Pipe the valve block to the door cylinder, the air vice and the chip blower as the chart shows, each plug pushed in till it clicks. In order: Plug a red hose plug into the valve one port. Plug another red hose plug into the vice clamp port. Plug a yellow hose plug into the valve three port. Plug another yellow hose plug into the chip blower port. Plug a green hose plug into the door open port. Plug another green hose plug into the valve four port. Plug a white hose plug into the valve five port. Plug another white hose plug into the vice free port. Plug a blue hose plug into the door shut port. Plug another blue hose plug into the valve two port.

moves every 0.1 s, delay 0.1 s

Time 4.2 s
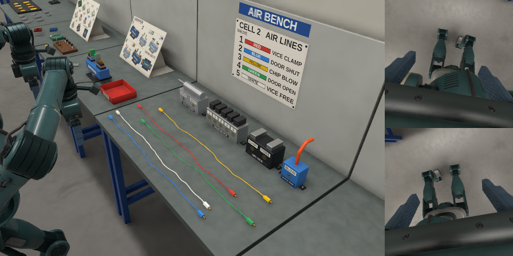C536 R409656448500600499552500415110e417613374 L367645487500600500553500415110e313611537

hold
R500498500 L500498500
R500492500e500492500 L500492500e500492500
R500484500e500483500 L500484500e500483500
R500477500e500477500 L500477500e500477500
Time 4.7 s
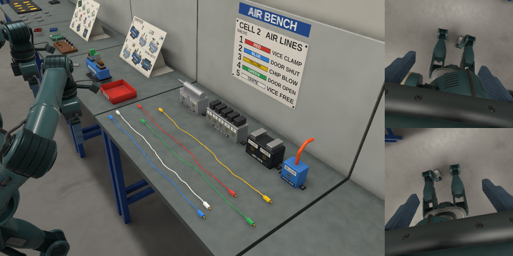C536 R409652448499600499552500415110e417610374 L367641487500600500553500415110e313607537

R500472500e499477501 L500472500e500476499
R500474500e499478501 L500474500e500478499
R500479500e500479500 L500479500e500479500
R500481500e500479500 L500481500e500480500
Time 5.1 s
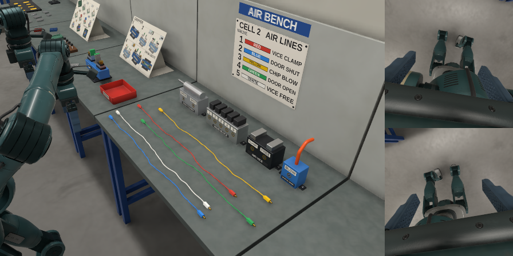C536 R409641448500600499552500415110e417600374 L367631487500600500553500415110e313598536

R500479500e500479500 L500479500e500479500
R500478500e500479500 L500478500e500479500
R500479500e500479500 L500479500e500479500
R500483500e501480500 L500483500e500480501
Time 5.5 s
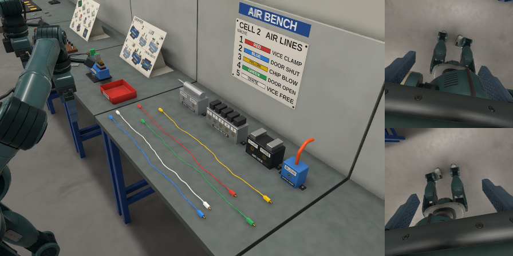C536 R409632448500600499552500415110e417591374 L367622487500600500553500415110e313589536

R500490500e502484499 L500490500e500484502
hold
hold
R500500500
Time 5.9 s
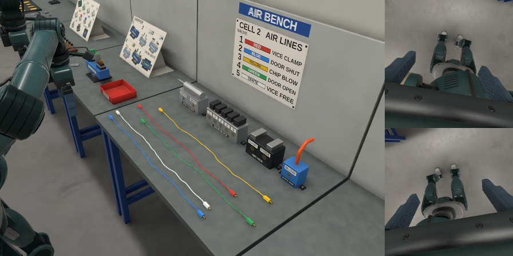C536 R409630448499600499552500415110e417587374 L367619487500600500553500415110e313585537

hold
hold
B502499500
B509498501
B519496503
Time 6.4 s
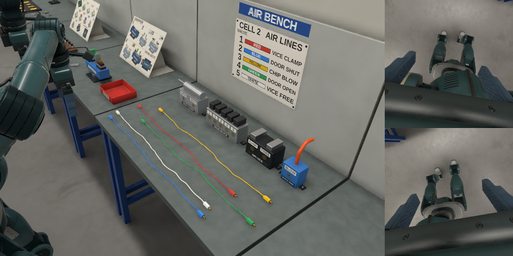C536 R409630448500600499552500415110e418587374 L367619487500600500553500415110e314585537

B530493505
B540490506
B548488507
B555487508
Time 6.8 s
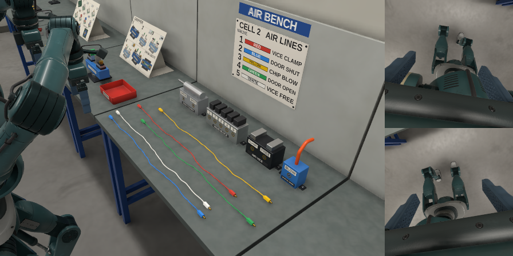C536 R422630453500600499554500416110e434587381 L380619492500600500554500416110e328585542

B561485509
B564485509
B566484509
B568484510
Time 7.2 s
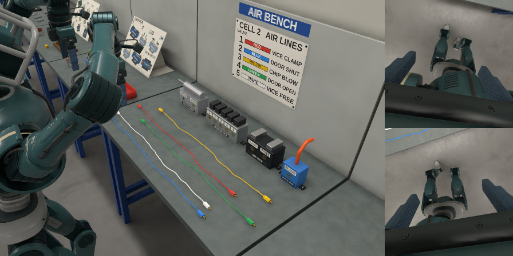C536 R444630463500600499556500417110e454587390 L400619501500600500556500417110e345585548

B567484510
B565485509
B561485509
B554487508
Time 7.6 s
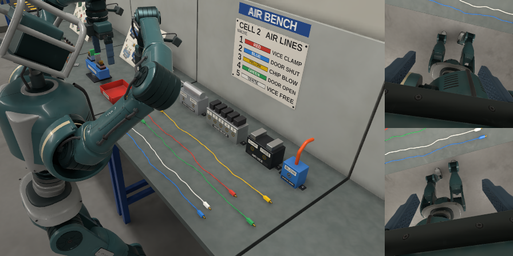C536 R473630477499600499558500419110e490587406 L429619514500600500559500419110e374585561

B547489507
B539491505
B530493504
B521495503
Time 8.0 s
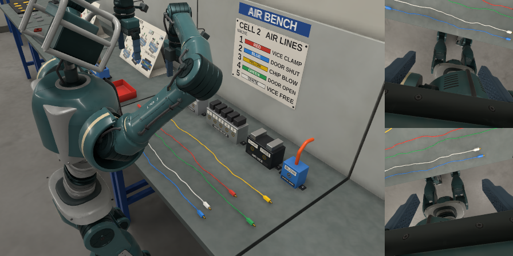C536 R490630486499600499560500420110e504587413 L444619522500600499560500420110e386585566

B510497502
hold
hold
hold
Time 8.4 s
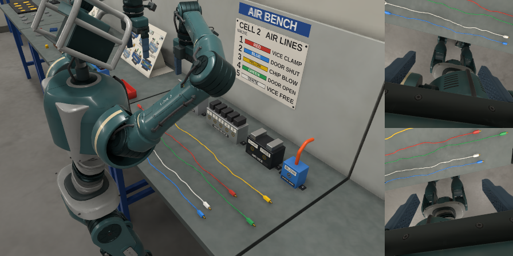C536 R495630488499600499560500420110e510587416 L449619524500600500560500420110e391585568

hold
hold
hold
hold
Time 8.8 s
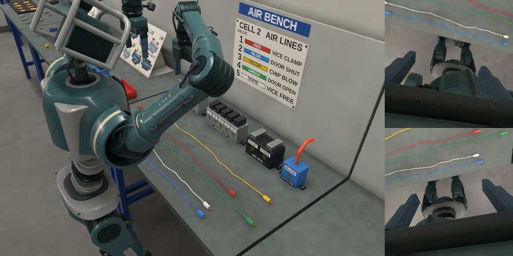C536 R494630488500600499560500420110e509587416 L449619524500600500560500420110e391585568

R503508499500506498460 L498509507502494500460
R506516498499512496460 L497519516504488499460
R508523497499515495460 L495528524505486499460
R509528496499515495460 L494533529505486499460
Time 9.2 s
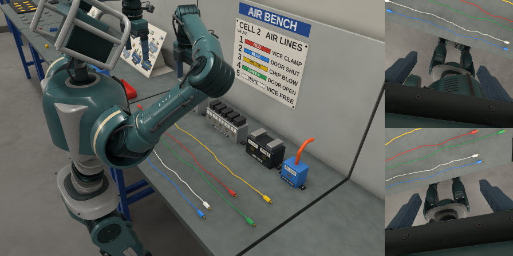C536 R496634487503600498551497414093e510588415 L448624528501600504569502428096e388587571

R511534495499515495460e502502497 L494538532505486499460
R513539494499515495460e502503498 L493542535505486499460
R513541494500515495461e504504500 L492543536505486499460e483519514
R513542494500515495500e505506503 L492543536505486499468e484520513
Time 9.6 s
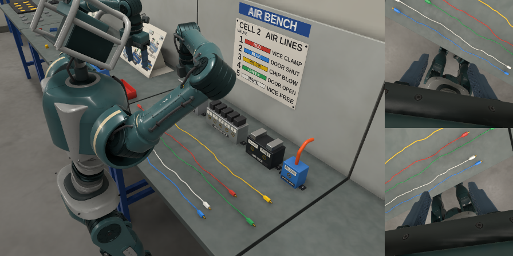C536 R500647485509599496533493406062e510589414 L446639540500600510581505441064e383593576

R513541494499514494500e505505506 L493542535505486499500e486521513
R513541494499514494500e506505509 L492542535505486500500e488522512
R513541494499515495500e506505511 L492542535505486499500
R513541494499515495500e508507512 L492542535505486499500
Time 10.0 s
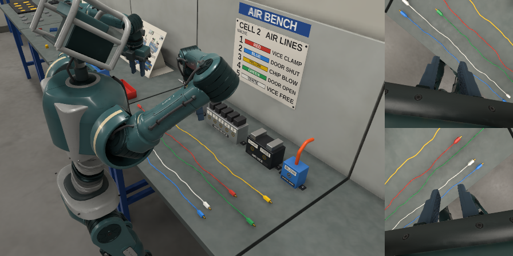C536 R506667483517598492509490401032e514592417 L442659557498598518592509462032e375605583

R512541494499514495500e514516512 L493542535505486499500
R512542494500514495500e520525511 L493542536506486499500e492528511
R513541493500515495500e522532510 L493542535506486499500e492532511
R513541493499515495500e521533510 L492542535505486499500e492534509
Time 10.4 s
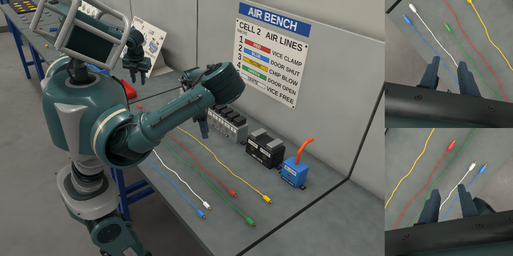C536 R511683480521597487489489401032e519598422 L439675571495597524598510480032e372613586

R513541493499515494500e517532511 L492542536505485499500e493531508
R513541494499515494500e516535509 L492542536505485499500e494530507
R513541493500515495500e516539506 L493542535506486499500e496529504
R513541493500515495500e513538505 L493542536506486499500e497525504
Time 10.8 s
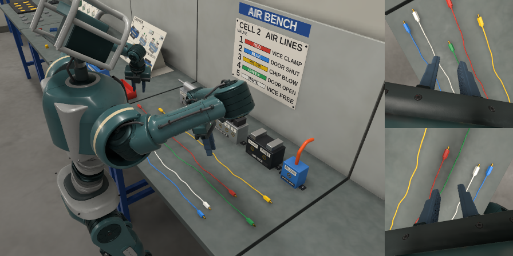C536 R517702477525595480464489407032e528616426 L434696587490595529599509505032e368630590

R514540492499514494500e511537503 L493542536505486499500
R515538492499514494500e508534503 L492542536505486499500e503518502
R517533491499514495500e505528501 L493539536505486499500e504518503
R519529489499515495500e504527497 L492537537505485499500
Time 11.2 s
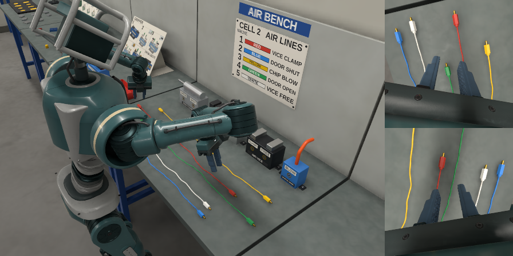C536 R522717474527593474447492416032e531628428 L431712600484593533597508523032e369636591

R520522489500515495500e503521492 L493531536506486499500
R520517488500515495500e501516495 L493526534506486499500
R518512490499514495500 L493519530505486498500
R516509491499514495500 L494513526505486498500
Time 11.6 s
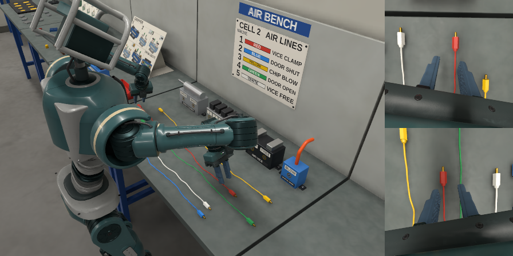C536 R530727470527590467429496429032e532637426 L427726615478590537590505543032e373641592

R513506492499512496500 L495509521504489499500
R510505494500508497500 L497507515503492500500
R505503497500504498500 L498504508
R502501499
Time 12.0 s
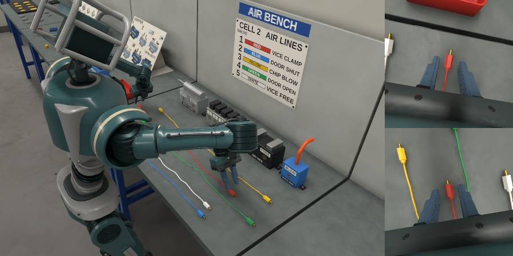C536 R536730466526588461418500443032e532640426 L425731625472588538581500559032e376644592

L500500501
hold
R500501500 L500501500
R500507500500499500500 L500507500
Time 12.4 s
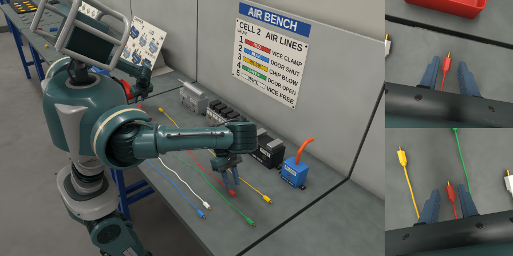C536 R536730466527588461418500443032e532640426 L425731625472588538581500559032e376644592

R500514500e500512501 L500513500e508500501
R501517501500499500500e500518499 L500515501e507503500
R501516500500499500500e500516499 L501514501e506505500
R500513500 L499513500e504505500
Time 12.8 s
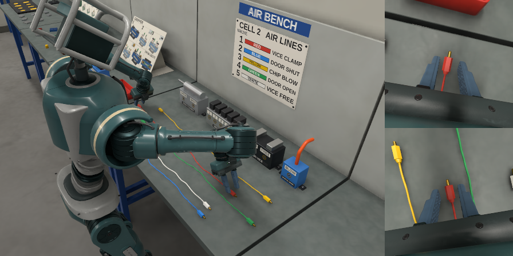C536 R537736466527588461418500443032e532644426 L425736626472588538581500559032e378644593

R499510500 L500509500
R500505500 L500504500
R500502500
hold
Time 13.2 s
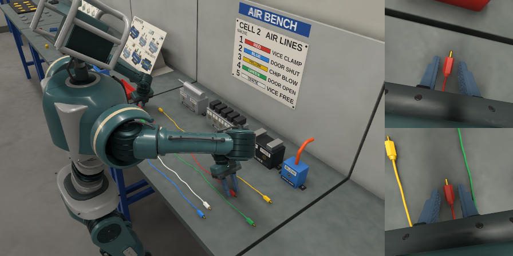C536 R537739466527588461418500442032e532647427 L425739626472588538581500559032e380646593

L500500500
R500500500500500500468 L500500500500500500468
hold
hold
hold
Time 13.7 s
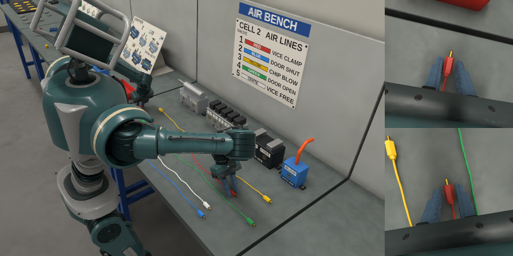C536 R536739466527588462419500442018e532647427 L425739626472588538581500559016e380646593

hold
hold
L500499500
R500496501 L502493499
R500491503500498500500 L504484497500501500500
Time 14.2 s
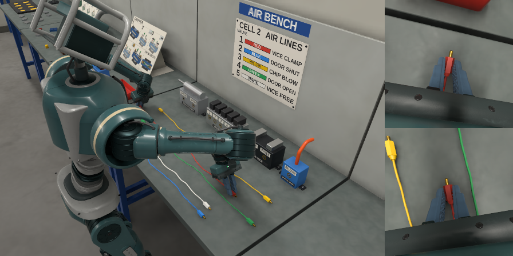C536 R536739466527588461418500442015e532647427 L425739626472588538581500558014e379646593

R501487505500492500500 L508476494500508500500
R503485506500486500500 L513472492500515500500
R504482508500482500500 L521473486500518500500
R503481510500481500500e501492497 L528478480500518500500e505489501
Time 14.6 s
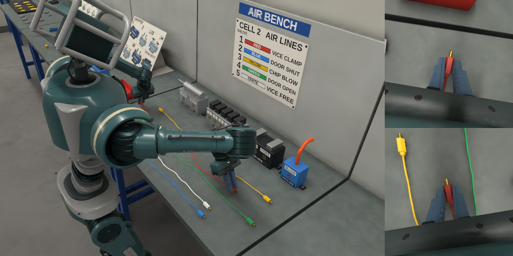C536 R537735468531588465425500433015e532644426 L428730623477588541587500549014e376643593

R504480515500481500500e500485501 L534485476501518500500e515492500
R505480519500482500500e499483505 L537492473500519500500e522495502
R506483525500482500500e499488509 L538497472500519500500e525498501
R507487528500482500500 L538497472500518499500e526497500
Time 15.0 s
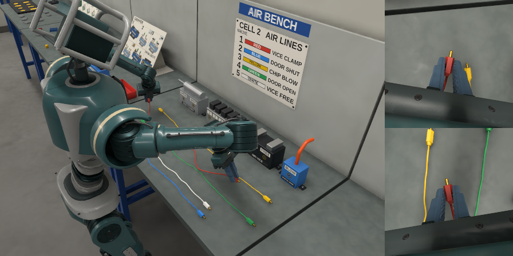C536 R539726474540588475446500416015e532638426 L442723614488588546597500524014e381640593

R508492530500481500500 L539498472500518500500
R507495531500481500500 L538497472500518500500
R506496531500481500500 L538497472499519500500
R506495532500481500500 L539498471499519499500
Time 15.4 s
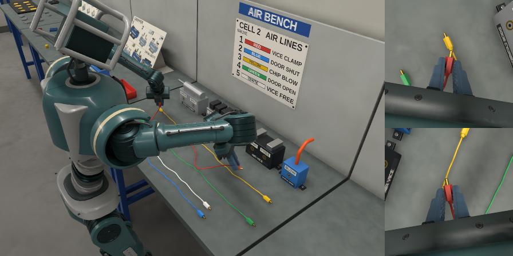C536 R541723486545588486471500404015e532635431 L458722602501588548600500498014e392639593

R507496531500481500500 L538498471500518499500e528497495
R507497529500482500500 L537498471500518500500e531496493
R508500527500482500500 L539497471500519500500e530497492
R508502524500481500500 L538498471500519500500e529500491
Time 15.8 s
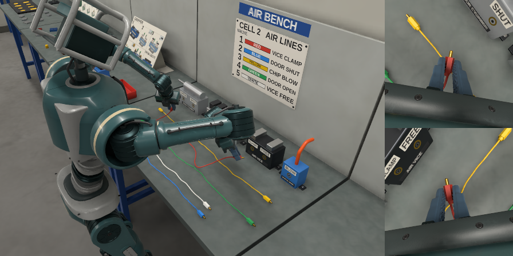C536 R544721500547588499498499400015e531635436 L474721590514588545596500471014e404638591

R508506521500481500500 L537498471500518500500e526502491
R509507519501481500500 L537498472500518499500e525501490
R509509515501482500500 L536502477500519499500e523501490
R509509512500482500500 L534505483500519500500
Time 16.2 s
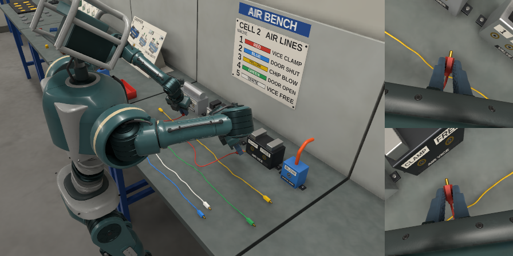C536 R548724510545588513529500404015e531636438 L493721577527588539582500443014e419639586

R508509510500481499500 L529510492500519500500
R507510507500482499500 L524515499500518499500
R506508506500485500500 L518515504499514499500
R505506505500490500500 L513513506500510500500
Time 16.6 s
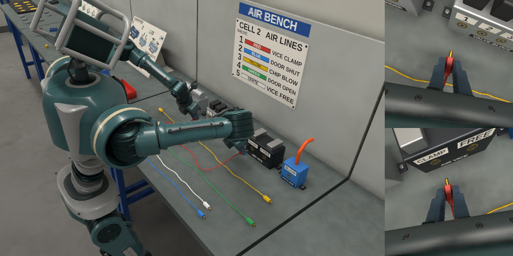C536 R551727513541588524550500414015e531638437 L503724574535588532567500425014e423641584

R504505504500495500500 L509511506500506500500
R503505503500498500500 L506508505
R502503502 L503504503
hold
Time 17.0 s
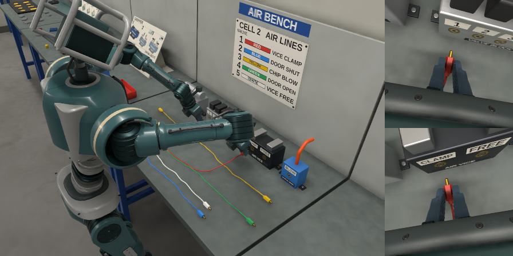C536 R553730515538588527559500419015e531639437 L508729576538588528559500419014e424644583

hold
hold
R503500503500499501500 L505500504
R505500507499499501500 L510500508499500501500
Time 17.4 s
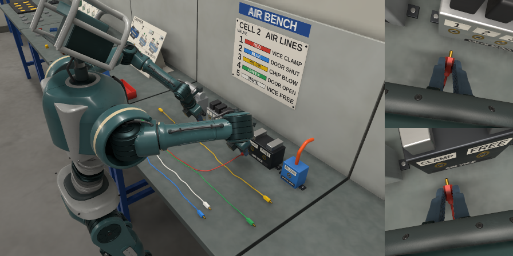C536 R553730516538588528559500419015e531640438 L509729577538588528559500419014e425645583

R506500509499499501500 L512500510
R506500508499499501500 L511499510e506499496
R506500507 L509499507
R507500505 L507500505
